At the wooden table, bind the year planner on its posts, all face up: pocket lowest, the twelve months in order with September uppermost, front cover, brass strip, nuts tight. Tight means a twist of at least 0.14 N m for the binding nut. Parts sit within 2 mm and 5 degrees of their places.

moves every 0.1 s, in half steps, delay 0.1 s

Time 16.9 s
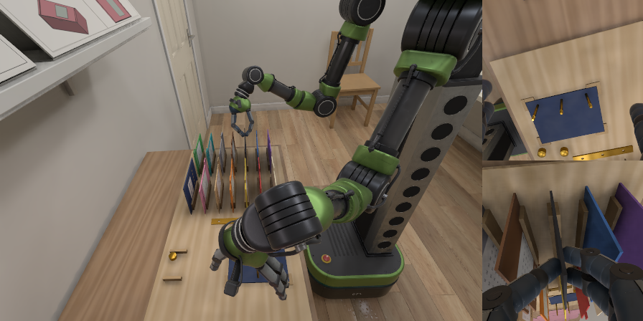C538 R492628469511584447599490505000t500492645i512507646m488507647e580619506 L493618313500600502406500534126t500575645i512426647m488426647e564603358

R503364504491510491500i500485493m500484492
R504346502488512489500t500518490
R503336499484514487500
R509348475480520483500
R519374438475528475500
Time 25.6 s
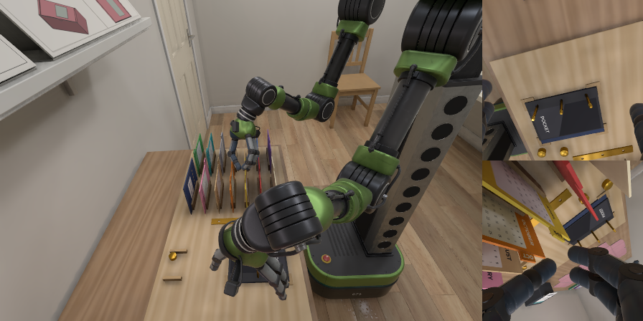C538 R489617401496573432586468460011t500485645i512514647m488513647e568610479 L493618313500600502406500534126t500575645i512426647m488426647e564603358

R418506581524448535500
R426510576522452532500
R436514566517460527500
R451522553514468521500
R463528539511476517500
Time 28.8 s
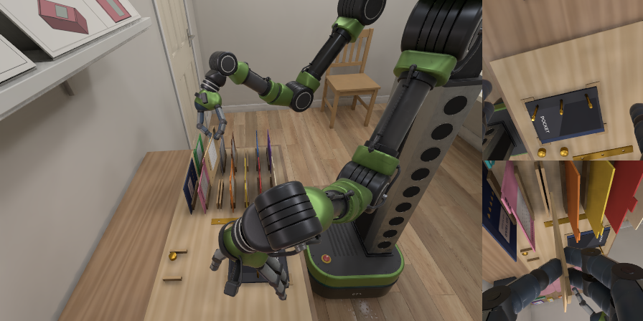C538 R469594420512578438598483497000t500493644i512507646m488507646e544596482 L493618313500600502406500534126t500575645i512426647m488426647e564603358

R563430436465536468500
R572462423462540464500
R577486419461542463500
R579496415460542465500
R581500416460542465500
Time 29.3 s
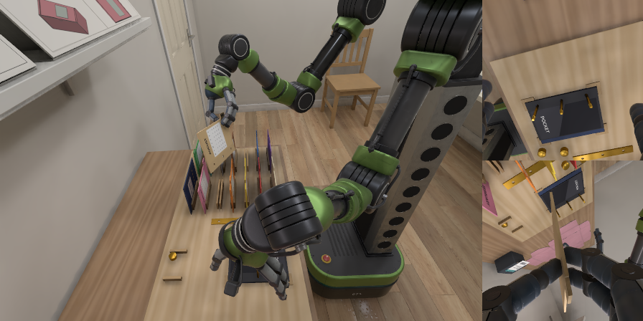C538 R482582405508557418588457478000t500493644i512507646m488507646e552601478 L493618312500600502406500534126t500575645i512426647m488426647e564603358

R582500414460540465500
R582500414461540463500
R582500414461540463500
R582502414461542463500
R580504413460542465500i500485493
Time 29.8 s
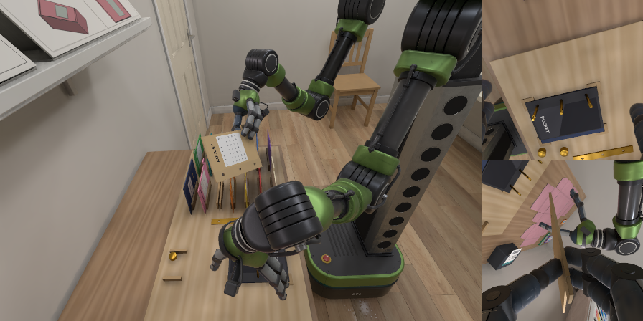C538 R498582386492531405565429471000t500493644i512507646m488507646e567608476 L493618312500600502406500534126t500575645i512426647m488426647e564603358

R577514414461542466500
R573528414461542466500
R565554412460542465500
R556578412460540465500
R538608420465536468500
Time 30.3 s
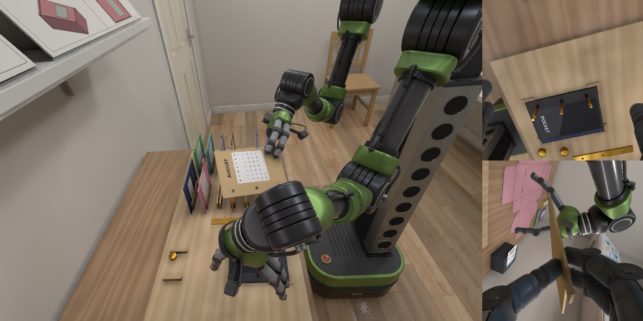C538 R513588367467509406536409479000t500493644i512507646m488507646e581613475 L493618312500600502406500534126t500575645i512426647m488426647e564603358

R518634432471532473500
R502650445475526478500
R492656455480522483500
R491644466484516487500
R493626476489512490500
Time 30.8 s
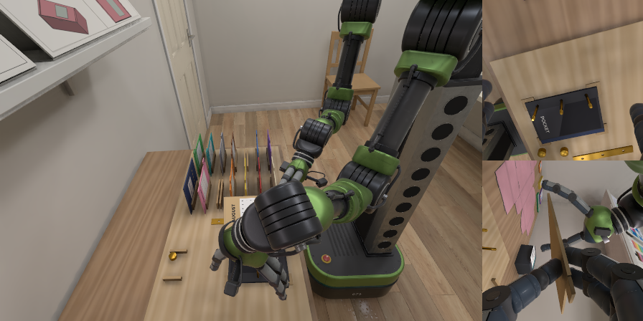C538 R515613354450499413517402491000t500493644i512507646m488507646e586614475 L493618312500600502406500534126t500575645i512426647m488426647e564603358

R496598486
R497572496497504496500
R499540502
R499518502
hold
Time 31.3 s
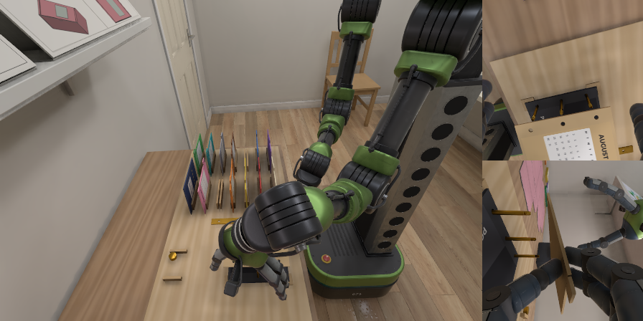C538 R514634350445497417512401496000t500493644i512507646m488507646e586613473 L493618312500600502406500534126t500575645i512426647m488426647e564603358

hold
hold
R504506502500498500500
R505514503499496502500
R505518503
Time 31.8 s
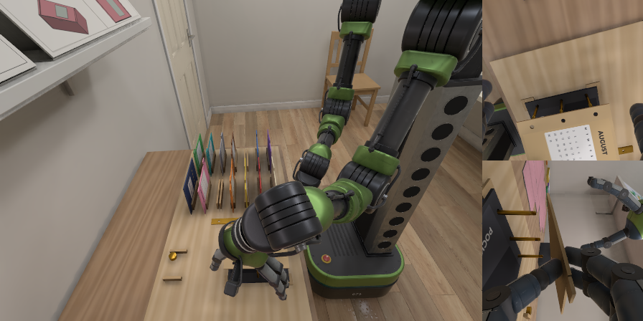C538 R513635350445497416512401495000t500493644i512507646m488507646e586613473 L493618312500600502406500534126t500575645i512426647m488426647e564603358

R503516504499496502500
R501514503
R501514503t500516492i500484492m500484492
R502510501501500498500
R502508501503500499500
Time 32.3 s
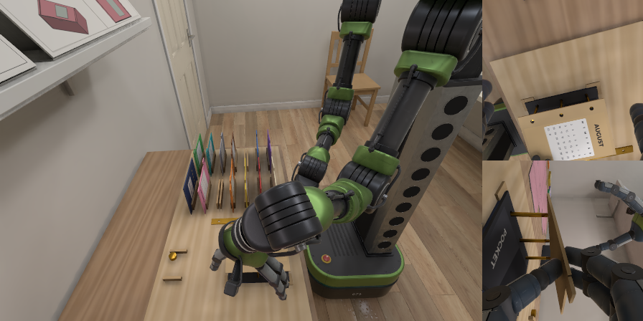C538 R514638350447497415512401496000t500493644i512507646m488507646e586613473 L493618312500600502406500534126t500575645i512426647m488426647e564603358

R502504501505500498500
R502502501507500499500
R502498501506500501500
hold
hold
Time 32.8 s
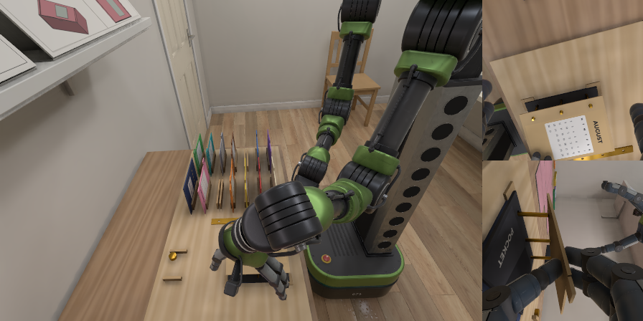C538 R514640350447501415512401492000t500493644i512507646m488507646e585613473 L493618312500600502406500534126t500575645i512426647m488426647e564603358

hold
R502498501504500497500t500508496i500492496m500492496
R502500501506500492500t500500501i500499500m500499500
R500504500514502487500t500499500i500501500m500501500
R498508499521502482500t500498500i500503500m500503500
R499510497528502477500t500497499i500503499m500503499
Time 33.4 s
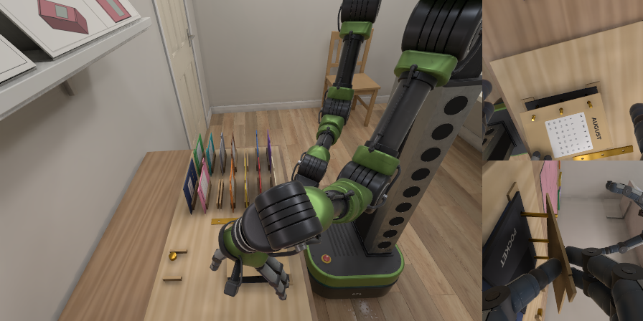C538 R514640350447506415508401488000t500491645i512509647m488508646e585613472 L493618313500600502406500534126t500575645i512426647m488426647e564603358

R497510496533502472500
R498512495536502471500m500502500
R497512496534502470500
R503512504529502475500
R507508513525500479500
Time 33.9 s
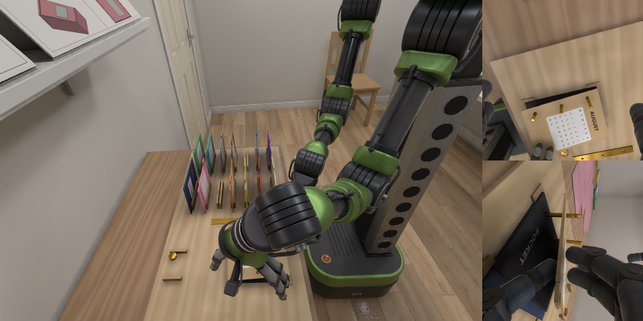C538 R513644349450534421489406466006t500488644i512512646m488511646e580608464 L493618312500600502406500534126t500575645i512426647m488426647e564603358

R518506525516500486500
R523502537
R530504545506500497500
R531502548
R528502545504500497500
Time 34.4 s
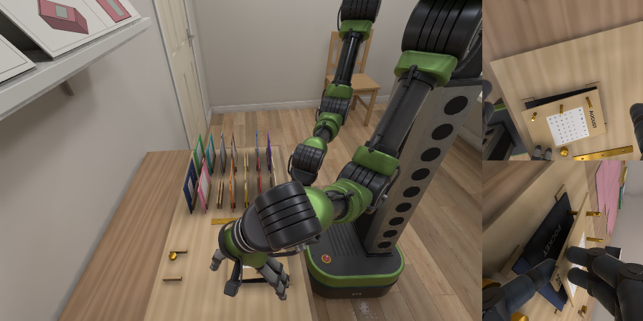C538 R516646354453548426480413456007t500488644i512512646m488511646e580608464 L493618313500600502406500534126t500575645i512426647m488426647e564603358

R523502537
R516500525 L502498501
Rt500499501i500501501m500501501
R504500505t500498501m500502501
hold
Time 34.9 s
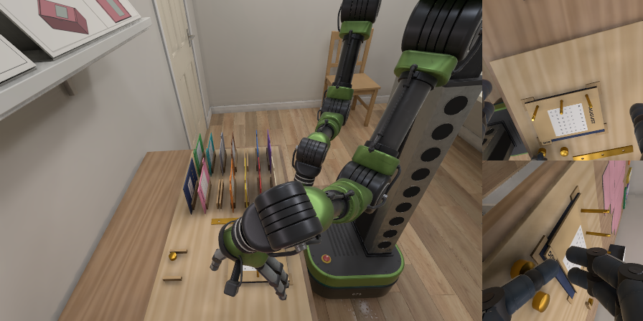C538 R520646361454550427479414454007t500488644i512512646m488512646e583611470 L493618312500600502406500534126t500575645i512426647m488426647e564603358

Ri500501500
Rt500499501
R504486505501496503500
R507466508503490506500
R510434515508482511500
R515396519511472517500
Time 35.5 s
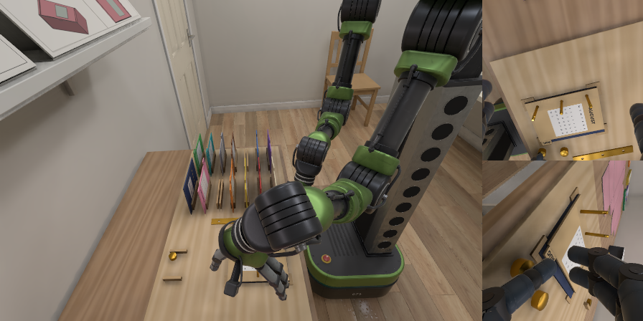C538 R521645361455550426481414453011t500485646i512513646m488513647e584612470 L493618312500600502406500534126t500575645i512426647m488426647e564603358

R512374533515460524500
R501366553518452530500
R484384577521446534500
R464412603522444535500
R445446625522444535500
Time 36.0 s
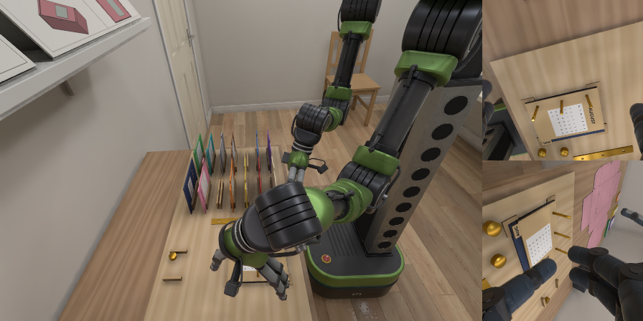C538 R522621369468552421511419443011t500485646i512514646m488513647e582612472 L493618312500600502406500534126t500575645i512426647m488426647e564603358

R430476642521444534500
R420494650521444534500
R416502655521444534500
R416504655522444535500
R416506655522446535500
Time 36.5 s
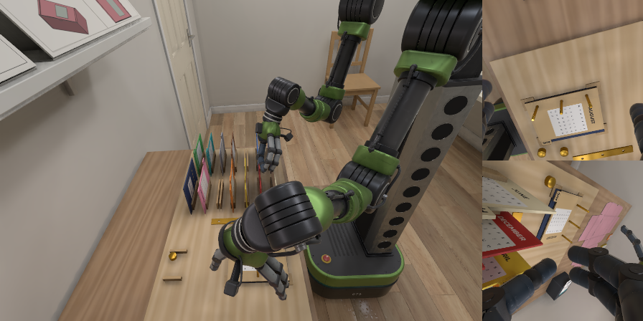C538 R507615398488559420553435445011t500485646i512514646m488513647e578615484 L493618313500600502406500534126t500575645i512426647m488426647e564603358

R417504653522446535500
R416504655522446535500
R416504655522446535500
R416504655522446535500
R417506653521446534500
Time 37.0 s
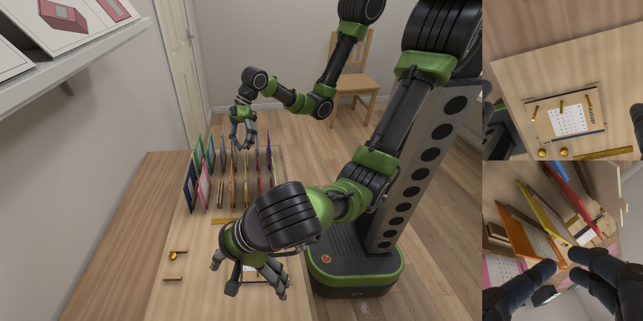C538 R488617433504571430587463468011t500485646i512514646m488513647e569614495 L493618312500600502406500534126t500575645i512426647m488426647e564603358

R419504649521446534500
R428508636520450531500
R439512615518458525500
R456520588512470520500
R469528563509478514500
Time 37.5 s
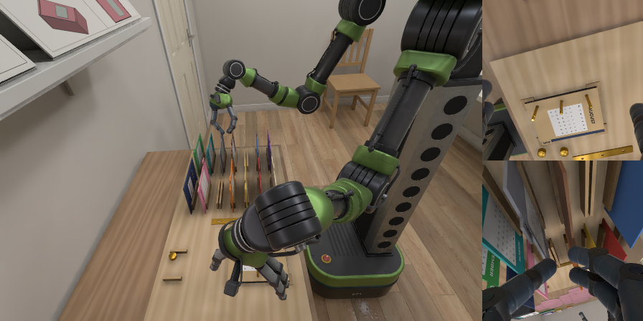C538 R473618460511581442599484496011t500485646i512514646m488513647e560611502 L493618313500600502406500534126t500575645i512426647m488426647e564603358

R480538542506486510500
R491546522
R496550512
R500550504
R501540503
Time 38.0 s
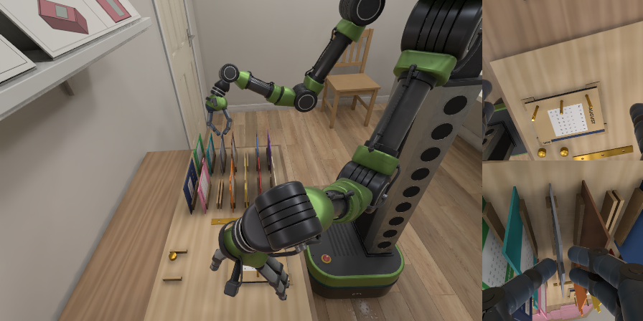C538 R468628469511584447599490506011t500485646i512514646m488513647e560611505 L493618312500600502406500534126t500575645i512426647m488426647e564603358

hold
R504510502
hold
hold
hold
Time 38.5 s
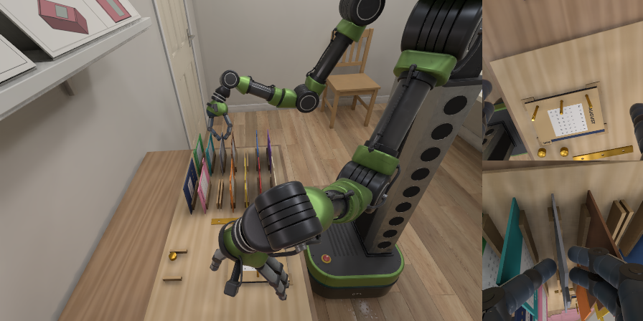C538 R468632469511584447599490506011t500485646i512514646m488513647e561612505 L493618312500600502406500534126t500575645i512426647m488426647e564603358

Rt500505500i500496500m500496500
Rt500506500i500495500m500495500
Rt500506500m500495500
Rt500506500i500495500m500494500
R502494501t500501500i500495500m500497500
R502476501t500502499i500499500m500498499
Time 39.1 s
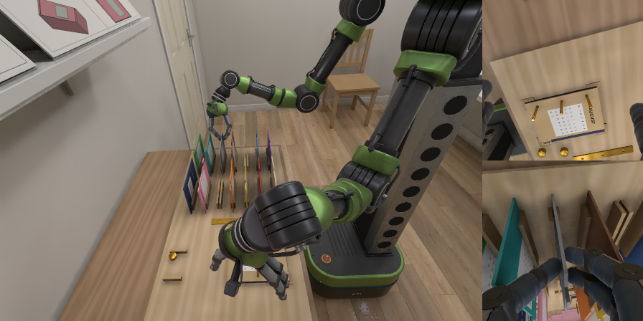C538 R468632469511584447599490506001t500491646i512509647m488509647e561612505 L493618312500600502406500534126t500575645i512426647m488426647e564603358

R502454501t500510495i500494497m500493496
R501424503496502498500t500518490i500489494m500487493
R503398504496504495500t500522488i500485492m500483492
R503368504490508493500
R504346502488512489500t500520489
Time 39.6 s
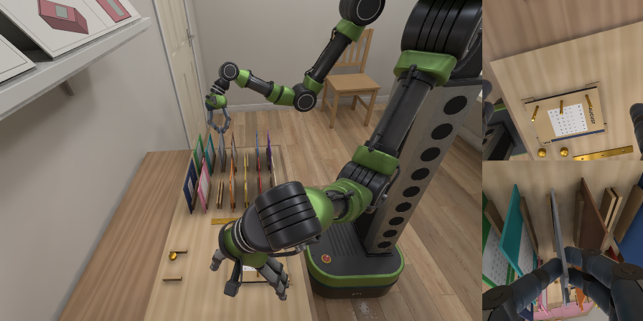C538 R468619469511583446599489504000t500493645i512508646m488508647e556608505 L493618312500600502406500534126t500575645i512426647m488426647e564603358

R505334498487516486500i500485493m500483492
R511334488483518484500
R529364450475524478500
R549402408469532472500
R566446372463538467500
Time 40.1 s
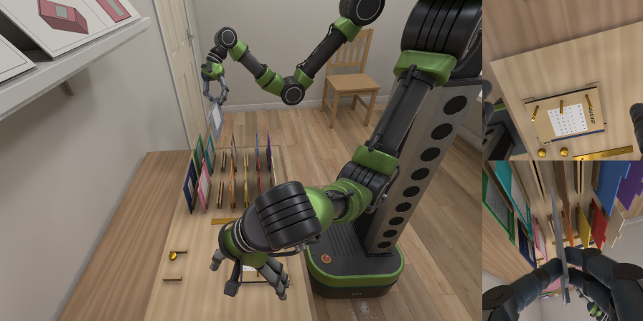C538 R470589466512576436598480494000t500493645i512508646m488507647e545601504 L493618312500600502406500534126t500575645i512426647m488426647e564603358

R574476356461540466500
R578494349462540464500
R579498347462540464500
R579500347461540466500
R580500348461540466500
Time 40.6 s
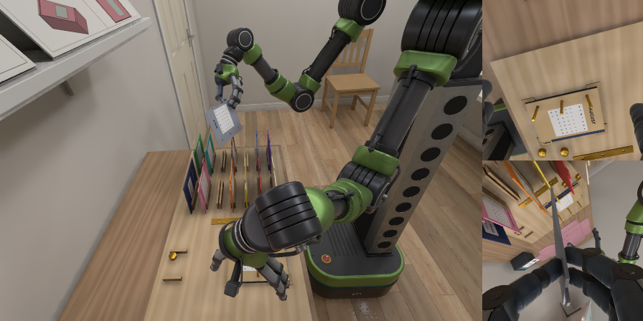C538 R484582435506554416585453476000t500493645i512508646m488507647e553606494 L493618312500600502406500534126t500575645i512426647m488426647e564603358

R580500348461540466500
R580500348461540466500
R581500346461540466500
R580500345461540466500
R580506345460540465500
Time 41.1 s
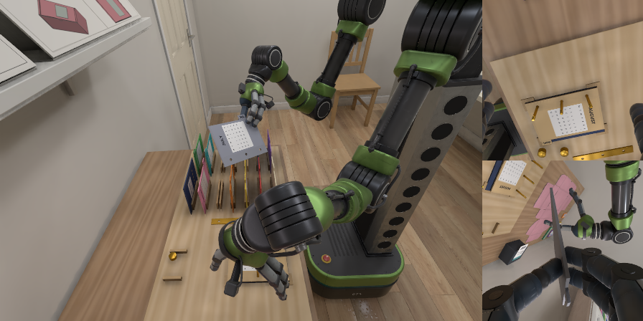C538 R502582398488527404559425471000t500493645i512508646m488507647e572613483 L493618312500600502406500534126t500575645i512426647m488426647e564603358

R576516348460542465500
R569542353460542465500
R558570361461540466500
R538606382466536471500
R518634406471530473500
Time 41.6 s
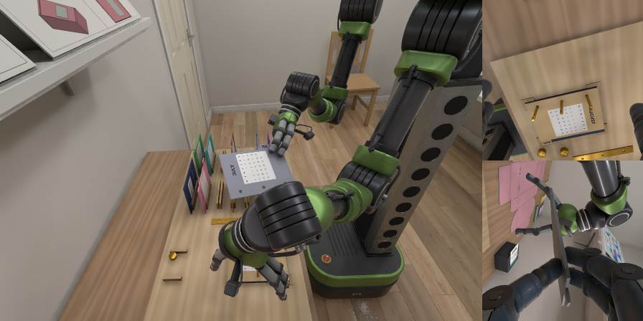C538 R515589366463506407530406482000t500493645i512508646m488507647e583614476 L493618312500600502406500534126t500575645i512426647m488426647e564603358

R501654430475526478500
R491662448478522482500t500519490i500484492m500483491
R488654462483518484500
R490638472488514489500
R492608485493508492500
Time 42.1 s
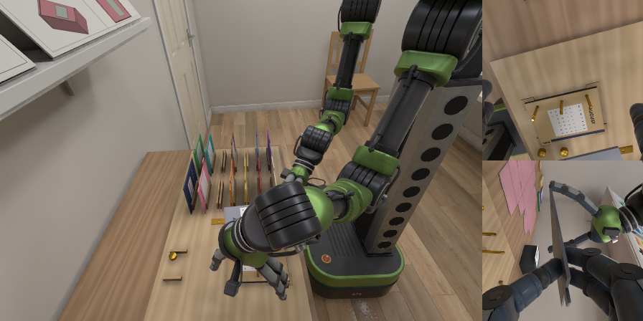C538 R515620352448498415514401494000t500493645i512508646m488507646e586614475 L493618312500600502406500534126t500575645i512426647m488426647e564603358

R497580494
R497546501
hold
hold
hold
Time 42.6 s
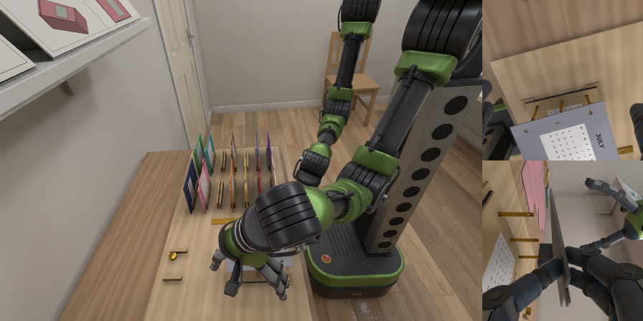C538 R514634351446498416511401496000t500493645i512508646m488507646e586614474 L493618312500600502406500534126t500575645i512426647m488426647e564603358

hold
R502502501502504501500
R504506502504508502500
R504510500504510502500
R504512500506510501500
R504512502504508500500
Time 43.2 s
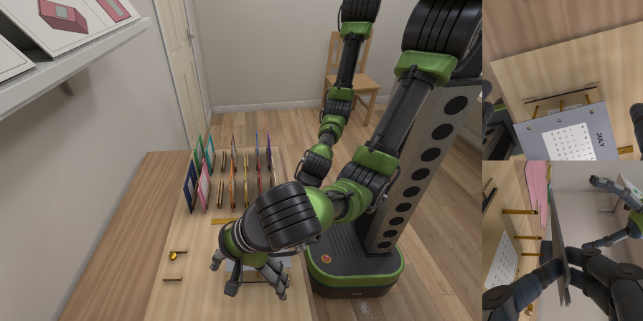C538 R514635351443499418511401494000t500493645i512508646m488507646e586613473 L493618312500600502406500534126t500575645i512426647m488426647e564603358

R504512502
R504512502
R502512501500502500500
R502512501502502501500
R502510501
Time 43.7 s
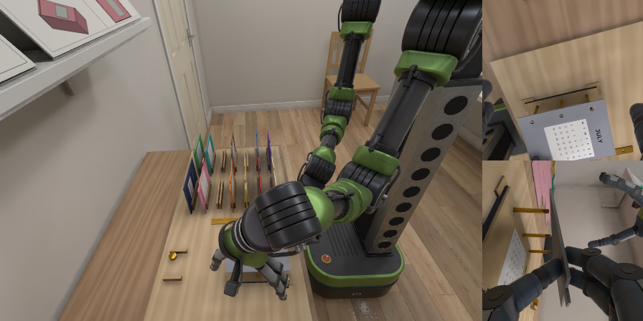C538 R514638350440500420511401491000t500493645i512508646m488507646e587613472 L493618312500600502406500534126t500575645i512426647m488426647e564603358

R502508501506500501500
R502504501507500499500
R502500501507500499500
hold
hold
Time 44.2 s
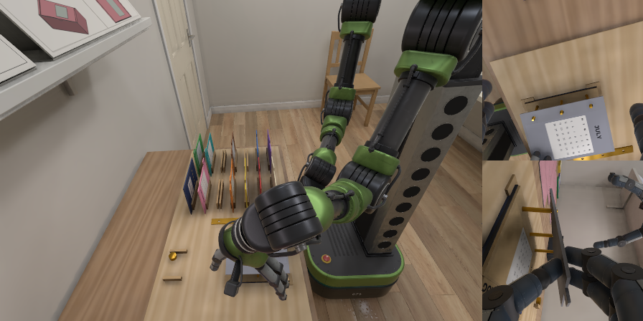C538 R514640350439503420511401488000t500493645i512508646m488507646e586612471 L493618312500600502406500534126t500575645i512426647m488426647e564603358

hold
R501500503501498498500t500514493i500488494m500487494
R501500503506498494500t500505498i500496498m500496498
R499504502511498488500t500499500i500501500m500501500
R498504499517498482500t500498500i500502500m500502500
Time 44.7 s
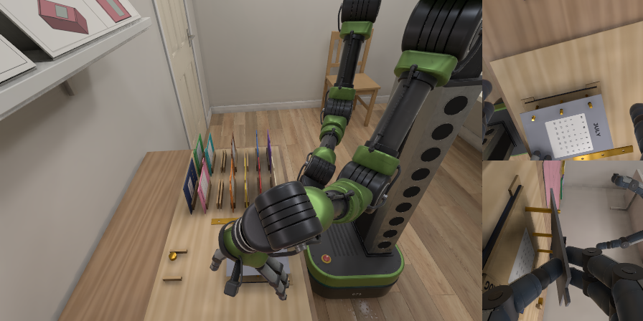C538 R514640350440507420509402485000t500493645i512509646m488508647e586612471 L493618312500600502406500534126t500575645i512426647m488426647e564603358

R496508498522496475500t500497500i500502500m500503500
R496508498527494471500t500496500i500503500m500504500
R496510498528494469500t500494500i500504500m500504500
R498510499528494469500t500496500i500502500
R504510505525494475500i500501500
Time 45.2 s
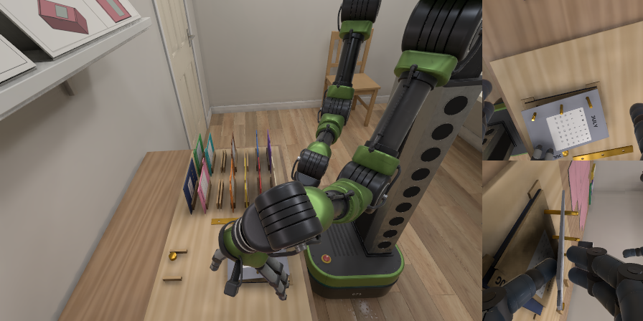C538 R513644350447534422490406467010t500486645i512513647m488513647e581608464 L493618312500600502406500534126t500575645i512426647m488426647e564603358

R509506514519496481500
R517504527513498489500
R523504537
R528504545505500496500
R529504547
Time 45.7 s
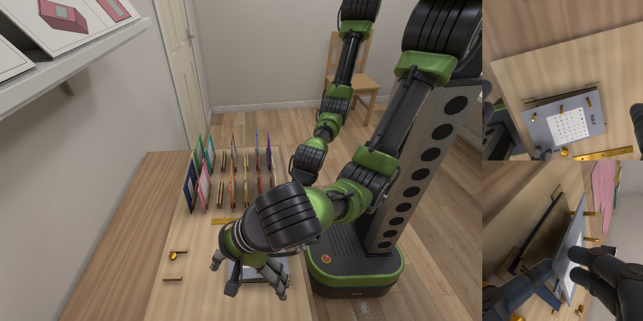C538 R516645355452546425482411458011t500485645i512513647m488514647e581609466 L493618312500600502406500534126t500575645i512426647m488426647e564603358

R528504542
R522504535503500499500
R515504524
Rt500498501
hold
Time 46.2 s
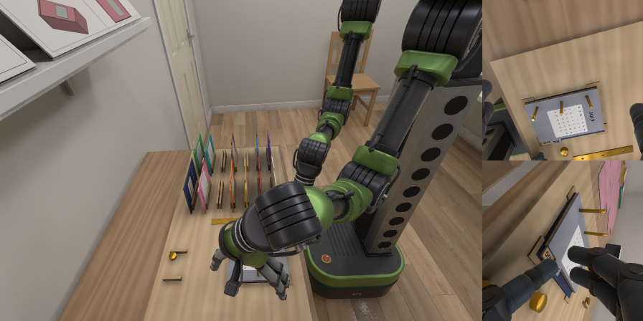C538 R520646361453548426481412456010t500487645i512513647m488514647e584612471 L493618312500600502406500534126t500575645i512426647m488426647e564603358

R503502504
Rt500497500
hold
R503492506501496503500
R504476514503488506500
R504446522507478513500
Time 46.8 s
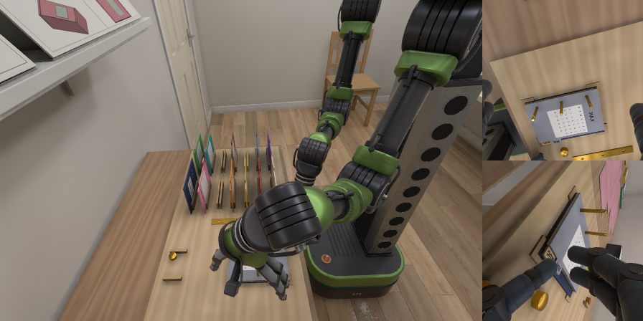C538 R521646361453548426481413455011t500485645i512513647m488514647e584612471 L493618312500600502406500534126t500575645i512426647m488426647e564603358

R506412531513466518500t500501500
R507394542518456525500
R505392550523448528500
R502406560524444531500
R499422565524442531500
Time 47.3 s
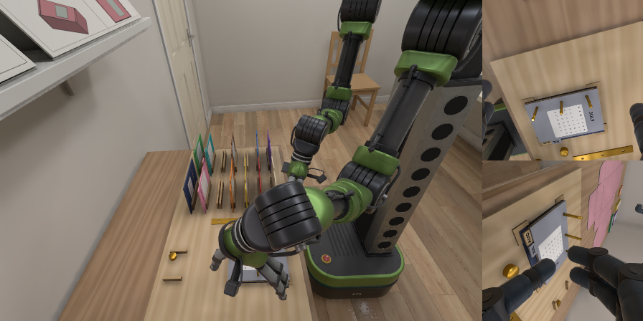C538 R522627369468551420509418444012t500485646i512513647m488514647e583613474 L493618312500600502406500534126t500575645i512426647m488426647e564603358

R497440571526442532500
R495456574526442532500
R493472578526442532500
R492486579526442532500
R491494581526442532500
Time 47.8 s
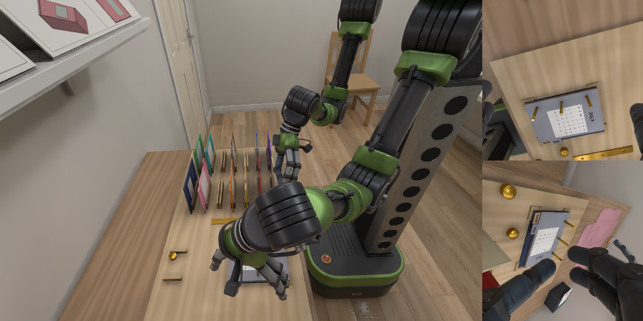C538 R521617382488560421547434442011t500485646i512513647m488514647e581614477 L493618312500600502406500534126t500575645i512426647m488426647e564603358

R489498580526442532500
R488500582526442532500
R491500581526440532500
R491500581526440532500
R489500580526442532500
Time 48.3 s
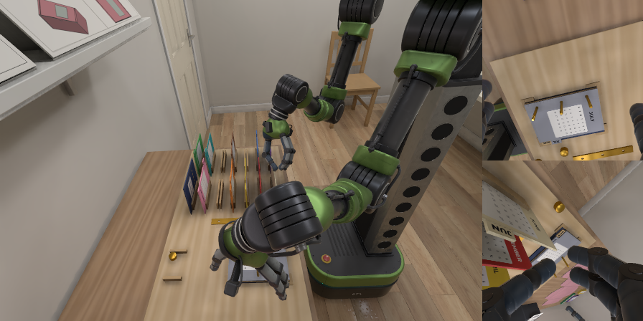C538 R519617401506575434584461463011t500485646i512513647m488514647e581616484 L493618312500600502406500534126t500575645i512426647m488426647e564603358

R489504580524444531500
R491510577523446530500
R493516569522450527500
R495526556518460521500
R497538539512472515500
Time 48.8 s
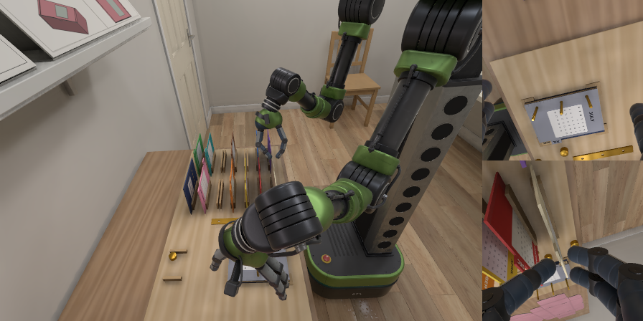C538 R517619417511587451599485495011t500485646i512513647m488514647e583618490 L493618312500600502406500534126t500575645i512426647m488426647e564603358

R499548522507484508500
R501552512
R502550505
R503540504
hold
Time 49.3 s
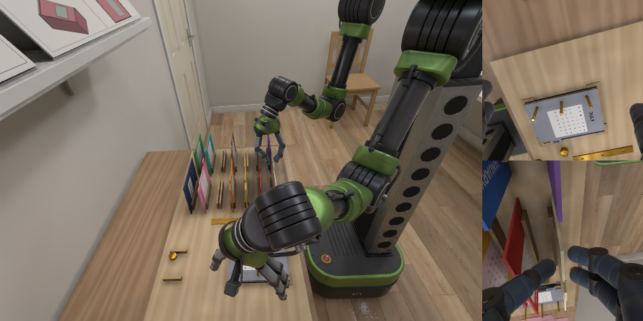C538 R516629421511589456599490505011t500485646i512513647m488514647e586619494 L493618312500600502406500534126t500575645i512426647m488426647e564603358

R502508501
R502502501
hold
hold
Rt500504500i500496500m500496500
